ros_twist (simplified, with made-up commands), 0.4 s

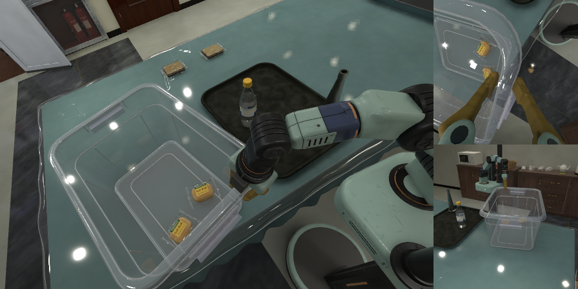R 214 376 285, 16 16 -97, -91 -36 -21, 28. Camera 21 449 756, 58 -11 -81, -38 -91 -14

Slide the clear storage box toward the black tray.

twist: {linear: {x: -0.058, y: -0.092, z: 0.000}, angular: {x: 0.00, y: 0.00, z: 0.00}}
gripper: {position: 0.023}
